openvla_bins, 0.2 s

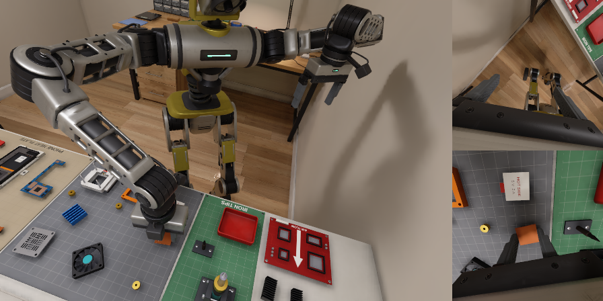R -155 212 538, -13 70 71, 99 17 1, 39. L 256 -145 632, -13 70 70, -94 14 -31, 110. Base. Camera 571, 13 -70 -70

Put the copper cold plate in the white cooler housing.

130 115 115 128 128 128 70 128 128 128 128 128 128 255 128 128 128
